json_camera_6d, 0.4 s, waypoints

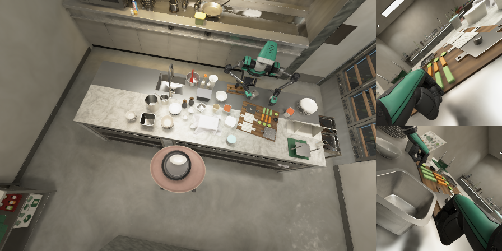R 850 -382 2219, 9 57 82, 52 67 -53, 0, tips 21 44 80, 17 47 124, 6 43 75, -10 40 66, -22 39 60. L 1127 -285 2198, -13 59 80, 32 -74 60, 0, tips 21 -44 80, 17 -48 125, 6 -43 74, -10 -40 66, -22 -39 60. Base. Camera 1925, 5 -37 -93
{"right": {"position": [0.850, -0.382, 2.219], "rotation": [0.848, -0.476, 0.232, 0.521, 0.673, -0.525], "gripper": 0.000, "thumb": [0.021, 0.044, 0.080], "index": [0.017, 0.047, 0.124], "middle": [0.006, 0.043, 0.075], "ring": [-0.010, 0.040, 0.066], "little": [-0.022, 0.039, 0.060]}, "left": {"position": [1.127, -0.285, 2.198], "rotation": [-0.937, -0.337, 0.092, 0.323, -0.735, 0.596], "gripper": 0.000, "thumb": [0.021, -0.044, 0.080], "index": [0.017, -0.048, 0.125], "middle": [0.006, -0.043, 0.074], "ring": [-0.010, -0.040, 0.066], "little": [-0.022, -0.039, 0.060]}, "base": [0.000, 0.000, 0.000]}

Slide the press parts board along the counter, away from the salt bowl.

{"right": {"position": [0.847, -0.372, 2.226], "rotation": [0.848, -0.476, 0.232, 0.521, 0.673, -0.525], "gripper": 0.000, "thumb": [0.021, 0.044, 0.080], "index": [0.017, 0.048, 0.125], "middle": [0.007, 0.044, 0.074], "ring": [-0.010, 0.040, 0.067], "little": [-0.022, 0.039, 0.060]}, "left": {"position": [1.125, -0.275, 2.204], "rotation": [-0.937, -0.337, 0.092, 0.323, -0.735, 0.597], "gripper": 0.000, "thumb": [0.021, -0.044, 0.080], "index": [0.017, -0.048, 0.124], "middle": [0.006, -0.043, 0.074], "ring": [-0.010, -0.041, 0.066], "little": [-0.022, -0.039, 0.059]}, "base": [0.000, 0.000, 0.000]}
